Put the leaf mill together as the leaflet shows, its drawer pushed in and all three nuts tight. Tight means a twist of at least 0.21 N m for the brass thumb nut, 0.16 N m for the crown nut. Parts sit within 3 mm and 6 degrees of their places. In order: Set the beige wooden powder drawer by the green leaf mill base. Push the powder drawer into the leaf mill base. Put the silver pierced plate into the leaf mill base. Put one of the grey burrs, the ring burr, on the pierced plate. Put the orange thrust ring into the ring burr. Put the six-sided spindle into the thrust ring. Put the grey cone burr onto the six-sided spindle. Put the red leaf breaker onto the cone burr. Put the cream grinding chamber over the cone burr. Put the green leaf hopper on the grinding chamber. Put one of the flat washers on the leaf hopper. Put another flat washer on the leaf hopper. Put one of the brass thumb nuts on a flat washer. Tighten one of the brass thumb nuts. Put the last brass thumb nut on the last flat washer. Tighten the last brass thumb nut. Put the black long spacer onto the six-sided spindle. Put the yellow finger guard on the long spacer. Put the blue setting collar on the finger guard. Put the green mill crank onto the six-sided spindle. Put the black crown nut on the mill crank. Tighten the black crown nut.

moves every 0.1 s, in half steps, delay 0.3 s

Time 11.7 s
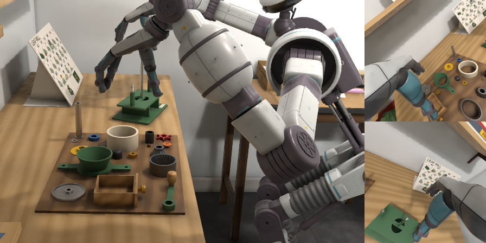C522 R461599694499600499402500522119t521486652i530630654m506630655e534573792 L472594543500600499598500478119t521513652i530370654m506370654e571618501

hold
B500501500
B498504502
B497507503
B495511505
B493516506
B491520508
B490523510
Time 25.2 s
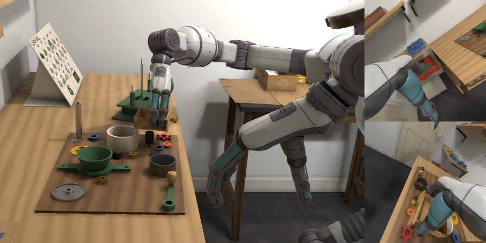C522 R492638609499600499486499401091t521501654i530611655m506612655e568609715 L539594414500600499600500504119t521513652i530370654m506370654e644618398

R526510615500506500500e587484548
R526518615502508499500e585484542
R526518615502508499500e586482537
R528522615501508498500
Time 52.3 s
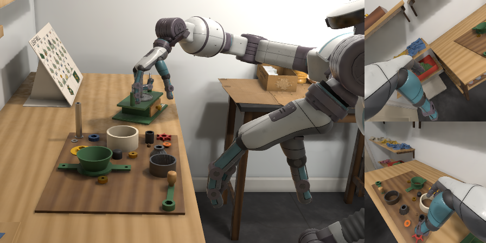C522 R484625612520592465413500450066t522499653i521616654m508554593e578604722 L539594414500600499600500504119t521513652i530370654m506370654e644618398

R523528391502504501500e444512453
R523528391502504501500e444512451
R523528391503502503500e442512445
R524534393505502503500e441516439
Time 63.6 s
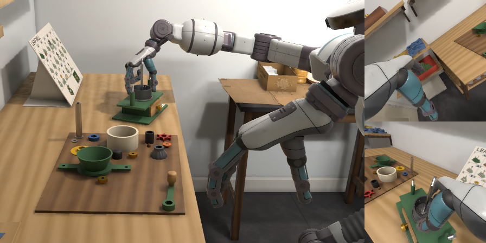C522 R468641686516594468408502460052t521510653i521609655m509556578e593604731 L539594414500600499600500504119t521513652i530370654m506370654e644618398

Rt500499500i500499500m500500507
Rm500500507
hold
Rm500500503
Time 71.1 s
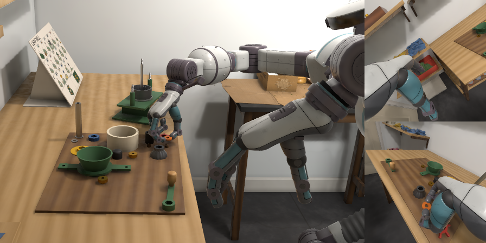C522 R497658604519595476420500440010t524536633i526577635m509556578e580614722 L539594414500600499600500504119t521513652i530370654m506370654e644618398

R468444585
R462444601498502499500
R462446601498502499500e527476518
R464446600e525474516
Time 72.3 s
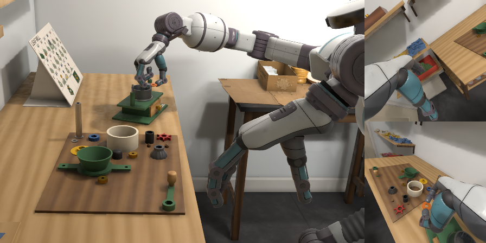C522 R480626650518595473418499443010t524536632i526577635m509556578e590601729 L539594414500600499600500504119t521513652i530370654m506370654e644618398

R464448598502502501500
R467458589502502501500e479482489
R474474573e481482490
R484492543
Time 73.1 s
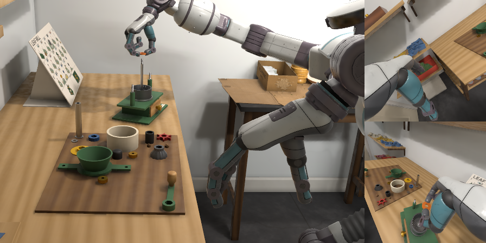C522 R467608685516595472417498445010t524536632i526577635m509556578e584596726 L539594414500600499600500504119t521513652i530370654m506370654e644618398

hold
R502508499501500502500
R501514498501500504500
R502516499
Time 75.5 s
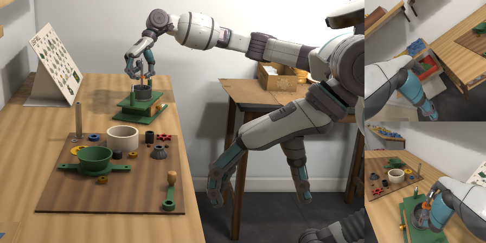C522 R467633685517595474417500445010t525536633i527577635m509556578e588603728 L539594414500600499600500504119t521513652i530370654m506370654e644618398

R500506500
hold
hold
Rt500503499i500496499
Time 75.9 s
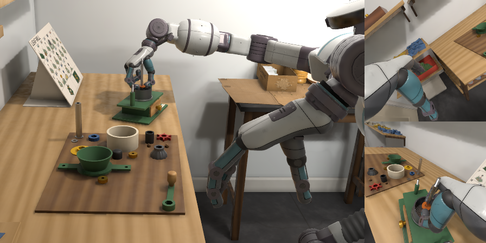C522 R467641685517595474417500445010t525536633i527577635m509556578e589605728 L539594414500600499600500504119t521513652i530370654m506370654e644618398

Rt499500500i500499500
Rt500499500i500501500
hold
Rt500498500i500501499
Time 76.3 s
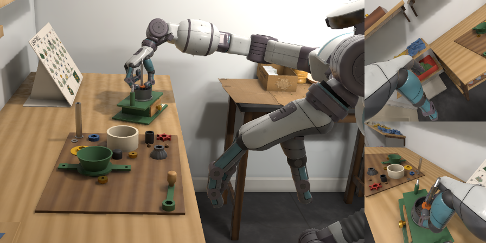C522 R467641685517595474417500445010t525536633i527577635m509556578e589605728 L539594414500600499600500504119t521513652i530370654m506370654e644618398

Rt500498500
Rt500494500i500505499m500500501
Rt499493501i499507500m500499506
Rt499493501i499507500m500500507
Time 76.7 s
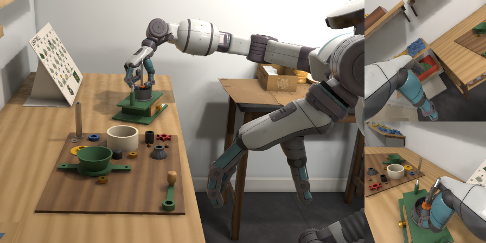C522 R467641685517595474417500445012t525535633i527579635m509556578e589605728 L539594414500600499600500504119t521513652i530370654m506370654e644618398

Rt498495502i498503501m500500507
Rt498498501m500499510
Rt499499500
Rt500504499i501496499m500499503
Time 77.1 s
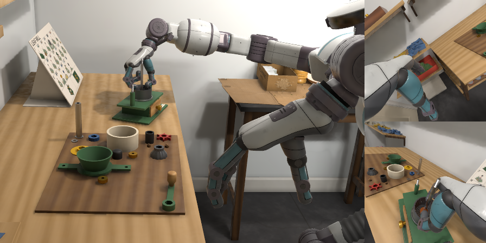C522 R467641685517595474417500445020t525529632i526585634m509555584e589605728 L539594414500600499600500504119t521513652i530370654m506370654e644618398

Rt500508498i501492497m500500496
Rt500509498i501491497
R500498500t499499501i499504501m500500502
R500474500t499495502
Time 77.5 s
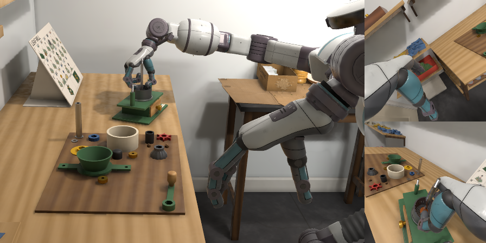C522 R467641685517595474417500445018t525531632i526583634m509554592e589605728 L539594414500600499600500504119t521513652i530370654m506370654e644618398

R500442500t499494503
R500408500
R499388498t500500501e484466494
R499380498e479462491
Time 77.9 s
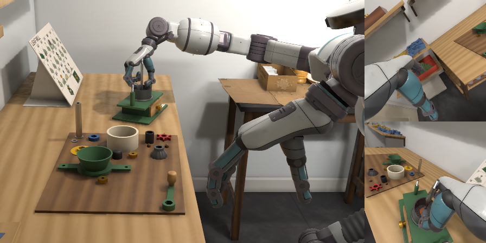C522 R467638685517595474417500445017t524532633i525584635m509554592e589605728 L538594414500600499600500504119t521513652i530370654m506370654e644618398

R494384493t500501499i500499500e469464485
R476410465e450474474
R453442432e437478463
R438474407
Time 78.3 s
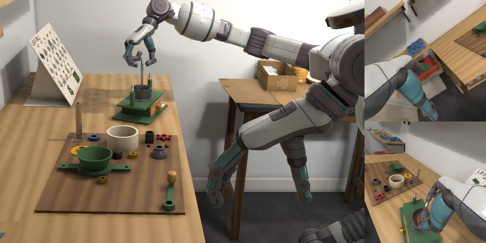C522 R467616685516595474417499445018t524531634i525586635m509554592e586599727 L539594414500600499600500504119t521513652i530370654m506370654e644618398

R433494400
R433514400500502500500
R434524404
R436534405e441506449
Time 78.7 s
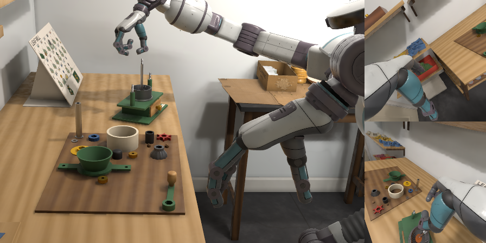C522 R458605671517595474417500445017t524532633i525585635m509554592e575594721 L539594414500600499600500504119t521513652i530370654m506370654e644618398

R436540405
R436542405
R434542406
R434540406500502500500
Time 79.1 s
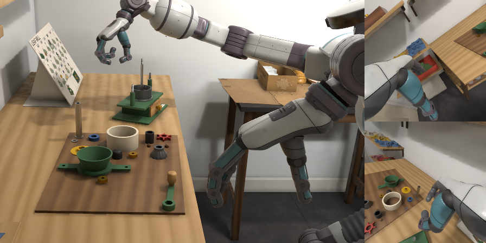C522 R445610652517595474416500445017t524532633i525585635m509554593e561596710 L539594414500600499600500504119t521513652i530370654m506370654e644618398

R434538406e442500426
R436538405
R439538410
R456544433
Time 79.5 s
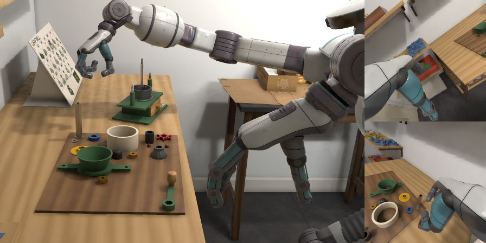C522 R432618633518595474416501446017t524532633i525585635m509554593e548598696 L539594414500600499600500504119t521513652i530370654m506370654e644618398

R474546463
R489534488
hold
hold
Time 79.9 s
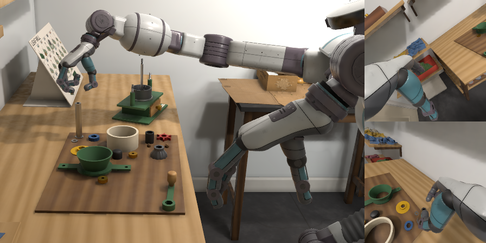C522 R422626616518595474416501446017t524532633i525585635m509554593e538599680 L538594414500600499600500504119t521513652i530370654m506370654e644618398

hold
hold
R501522502
R502542501
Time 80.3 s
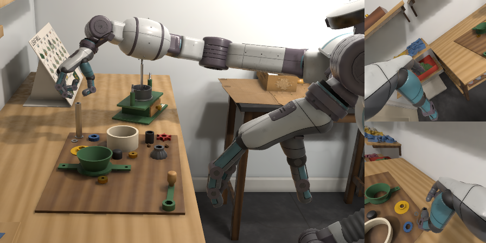C522 R421629616517595474416500446017t524532633i525585635m509554593e537601679 L539594414500600499600500504119t521513652i530370654m506370654e644618398

R502548501
R500536500501500502500
R499518498
hold
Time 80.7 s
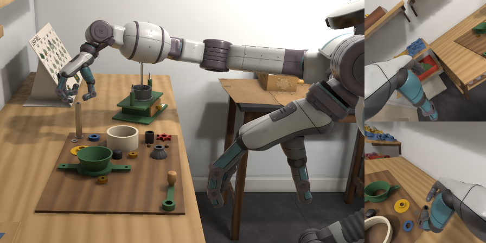C522 R421634616517595474416500446017t524532633i525585635m509554593e538603680 L539594414500600499600500504119t521513652i530370654m506370654e644618398

R502500499
Rt500501500i500499500
Rt500504500i501496500
Rt500504500
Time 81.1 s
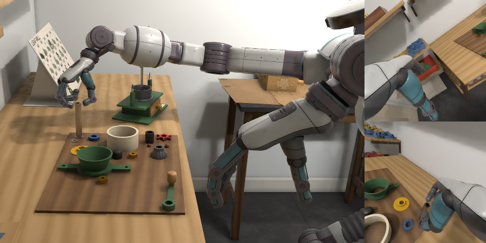C522 R421637616516595474416500446017t524532633i525585635m509554593e538606680 L539594414500600499600500504119t521513652i530370654m506370654e644618398

Rt500504500i501496500
Ri500496500
Rt500502500i500496500
Rt500502500i500496500
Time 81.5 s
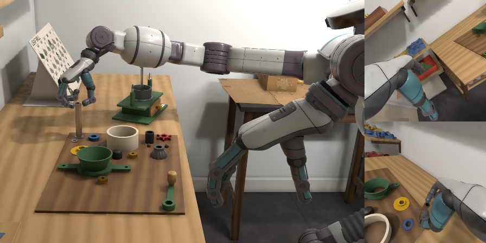C522 R421638616516595474416500446012t524535633i526581635m509554593e539606681 L539594414500600499600500504119t521513652i530370654m506370654e644618398

Rt500502500i501496500
Rt500503500i501496500
Rt500503500i501496501
Rt500500499i500499500
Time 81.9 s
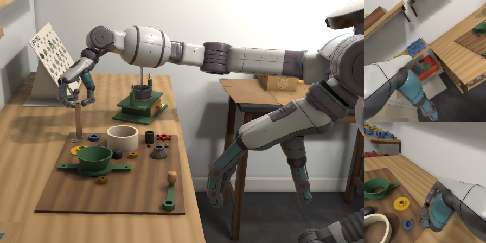C522 R421638616516595474416500446007t524538633i527576635m509554593e539606681 L539594414500600499600500504119t521513652i530370654m506370654e644618398

Rt500504498i500496498m500500498
Rt501509496i501492495m500499496
Rt501510496i501491495
Rt501511496i502490495m500500496
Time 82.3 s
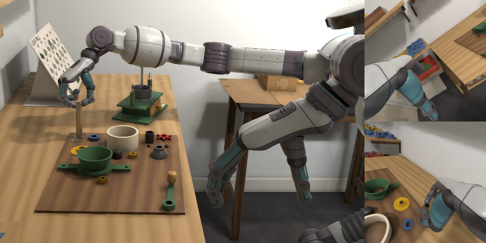C522 R421637616516595474416500446005t524538633i527574636m509554592e539606681 L539594414500600499600500504119t521513652i530370654m506370654e644618398

Rm500500496
Rm500500496
Ri502489495m500500496
R500500500
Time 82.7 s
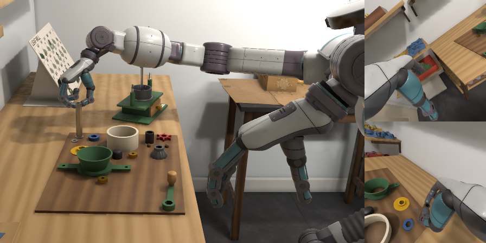C522 R421638616516595474416500446003t524540633i527574635m509554588e539606681 L539594414500600499600500504119t521513652i530370654m506370654e644618398

Rm500500496
R500498500
R500492500e498486501
R500484500m500501498
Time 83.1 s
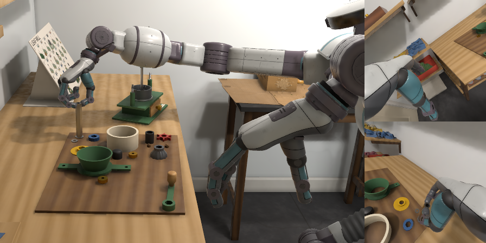C522 R421638616516595474416500446003t524540633i527574635m509554583e539606681 L539594414500600499600500504119t521513652i530370654m506370654e644618398

R501474502
R502466499
R500458500t502510496m500502499
R503452503
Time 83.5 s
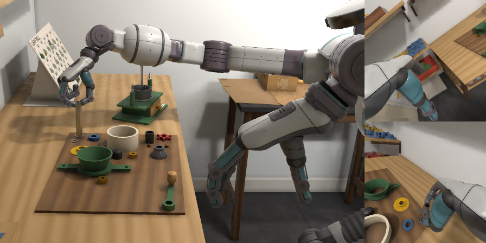C522 R421636616516595474416500446003t524540633i527574635m509554580e539604681 L538594414500600499600500504119t521513652i530370654m506370654e644618398

R510444514501502498500
R524438535501504498500
R541436564500508500500
R553438585500512500500e554480581
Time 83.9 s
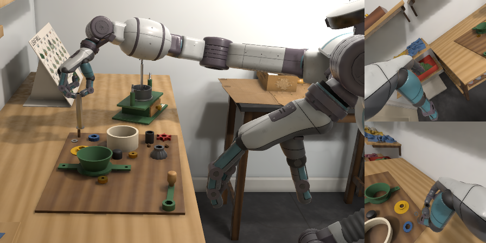C522 R421628616516595474416500446004t524540633i527573635m509556578e538601680 L538594414500600499600500504119t521513652i530370654m506370654e644618398

R559436590500512500500e559476582
R558432586499512498500e558476572
R557434582499512498500e556474566
R556428580499512498500
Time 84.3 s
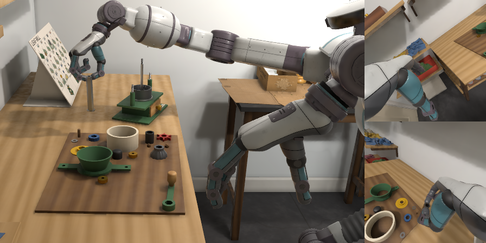C522 R429615629515595474412500452004t524540633i527573635m509556578e545597691 L538594414500600499600500504119t521513652i530370654m506370654e644618398

R556426580499510498500
R556426580499510498500
R554426581499510498500
R557430582499512498500
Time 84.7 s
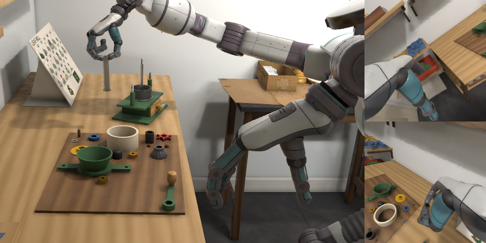C522 R441602646513595472409500459004t524540633i527573635m509556578e556591705 L539594414500600499600500504119t521513652i530370654m506370654e644618398

R559434584500512500500e559476545
R562444587500512500500e561480544
R565454592499512498500e565488543
R560468588499512498500e562492540
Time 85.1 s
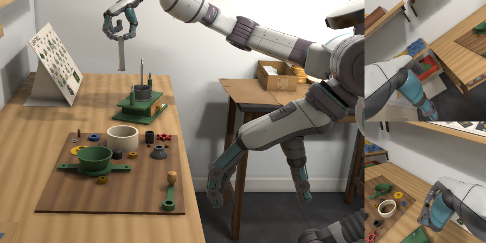C522 R452587662510595471406500467004t524540633i527573635m509556578e567587714 L539594414500600499600500504119t521513652i530370654m506370654e644618398

R553486577501510498500e559498534
R536500553502506499500
R517510527
R503514505
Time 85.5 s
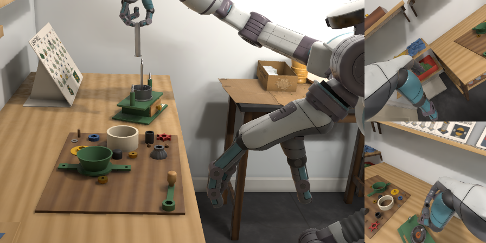C522 R464579680508595470403500475004t524540633i527573635m509556578e580585724 L539594414500600499600500504119t521513652i530370654m506370654e644618398

R498508499499500498500
hold
hold
hold
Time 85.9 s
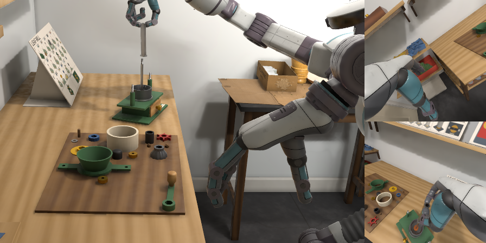C522 R468581685507595470403500477004t524540633i527573635m509556578e586586727 L539594414500600499600500504119t521513652i530370654m506370654e644618398

R501502502499506504500
R500506500498510507500
R502508501500508506500
R502506499499504504500
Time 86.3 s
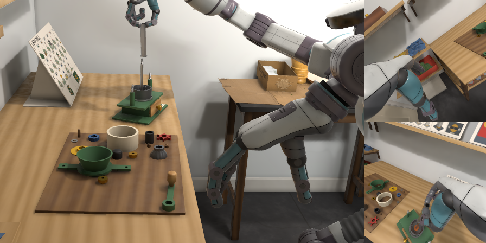C522 R468581685508595470403501477004t524540633i527573636m509556578e586586727 L539594414500600499600500504119t521513652i530370654m506370654e644618398

hold
hold
hold
R500502500
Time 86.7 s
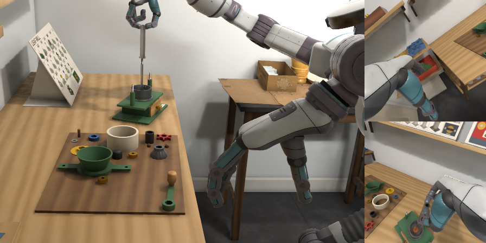C522 R468583685502595469402496482004t524540633i527573635m509556578e589587729 L539594414500600499600500504119t521513652i530370654m506370654e644618398

R500504500
R499506498
R499506498
hold
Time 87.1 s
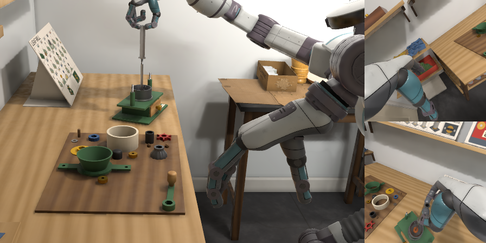C522 R467583685502595469402496482004t524540633i527573636m509556578e590587729 L539594414500600499600500504119t521513652i530370654m506370654e644618398

hold
hold
R500512500
R500526500
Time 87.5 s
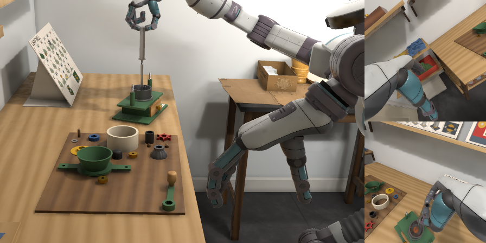C522 R467584685502595469402496482004t524540633i527573635m509556578e590588729 L539594414500600499600500504119t521513652i530370654m506370654e644618398

R500536500
R500540500
R502550501
R502564501
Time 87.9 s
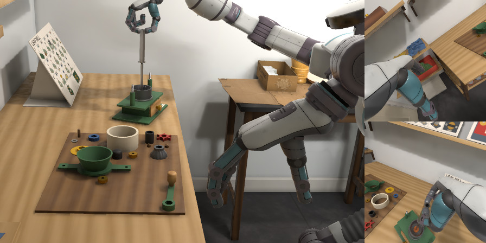C522 R467588685502595469402496482004t524540633i527573636m509556578e590589730 L539594414500600499600500504119t521513652i530370654m506370654e644618398

R500574500
R500580500e523514510
R500582500
R501578502t502509497i502489494
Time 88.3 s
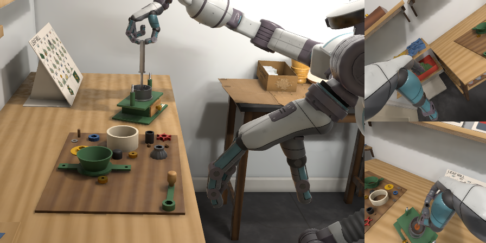C522 R468599685502595469402496482004t524540633i527573636m509556578e594592731 L539594414500600499600500504119t521513652i530370654m506370654e644618398

R500562500
R500544500
R500520500
hold
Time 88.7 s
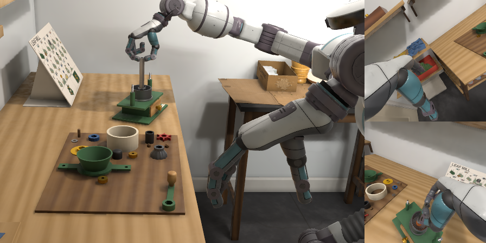C522 R467615685502595469402497482004t524540633i527573635m509556578e598595733 L539594414500600499600500504119t521513652i530370654m506370654e644618398

hold
hold
R500500500t501505498i501494497
Rt500499500i500499500
Ri500501500
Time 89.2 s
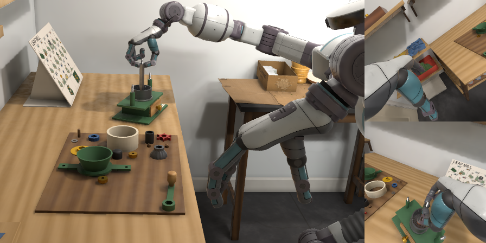C522 R467620685502595469402496482004t525540633i527573635m509556578e599597734 L539594414500600499600500504119t521513652i530370654m506370654e644618398

Rt500499500
Ri500501500
Rt500499500i500501500
Rt500495500i499504499
Rt500494500i499505499
Rt500497500m500500501
Rt500501500m500499506
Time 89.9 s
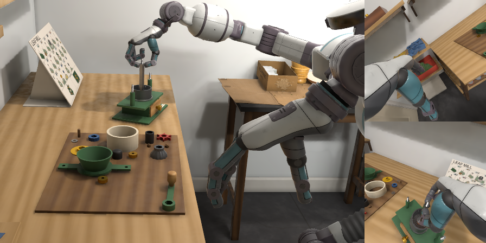C522 R467620685502595469402496482007t524538633i527575636m509556578e599597734 L539594414500600499600500504119t521513652i530370654m506370654e644618398

Rm500498509
Rt500502500m500498509
Rm500500507
Rm500500505
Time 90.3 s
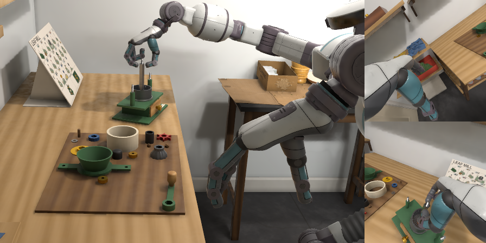C522 R467620685502595469402496482013t524534633i526580635m509556580e599597734 L539594414500600499600500504119t521513652i530370654m506370654e644618398

Rm500500504
R500496500
R500474500
R501452496t500498500i500502500
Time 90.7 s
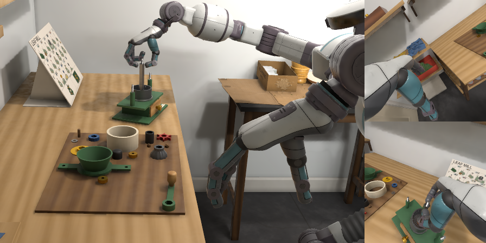C522 R467620685502595469402496482011t524536633i526580635m509554590e599597734 L539594414500600499600500504119t521513652i530370654m506370654e644618398

R506446476t500494500i499506500
R514460451t500491500i499509500
R520490425e500492500
R522520410e500496500
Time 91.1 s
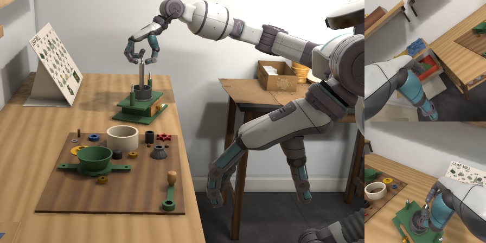C522 R467615685502595469402496482011t524536633i526581635m509554593e598596733 L539594414500600499600500504119t521513652i530370654m506370654e644618398

R524538401499500498500t500498500
R523540399
R523540399
R523540399498498499500
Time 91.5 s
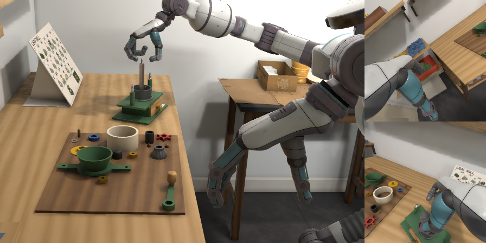C522 R471612672502595469402496482024t524528633i525589635m509554593e598595733 L539594414500600499600500504119t521513652i530370654m506370654e644618398

R523538399e477506490
R523540399e474506488
R521538399499500498500e467508484
R521540399e462512481
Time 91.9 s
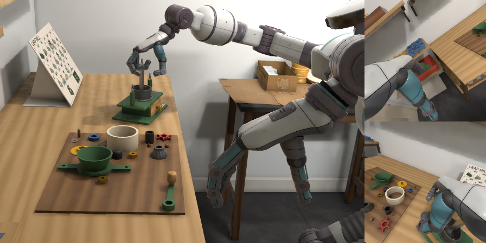C522 R476620651503595469402497482025t524527633i525590635m509554593e595597732 L539594414500600499600500504119t521513652i530370654m506370654e644618398

R521540399e460514480
R523540399498500499500e457516476
R521538399e454520473
R521538399e451520469
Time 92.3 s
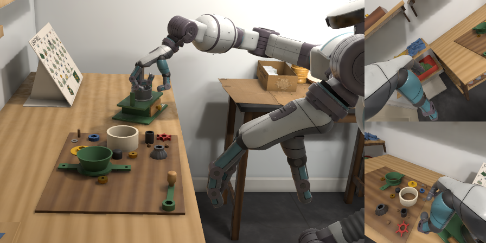C522 R480628631504595468402498482025t524527633i525590635m509554593e589599729 L539594414500600499600500504119t521513652i530370654m506370654e644618398

R521540399e445522463
R521542399499498498500e445520463
R522546403e446526460
R520550410e450528459
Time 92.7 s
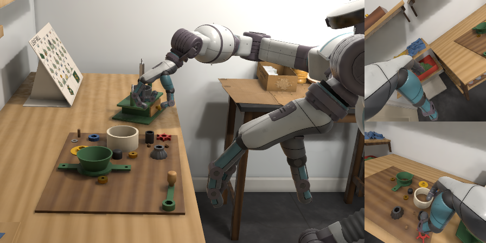C522 R485636610505594467402499482025t524527633i525590635m509554593e580602723 L539594414500600499600500504119t521513652i530370654m506370654e644618398

R514554436e465528470
R507548465
R503532489
hold
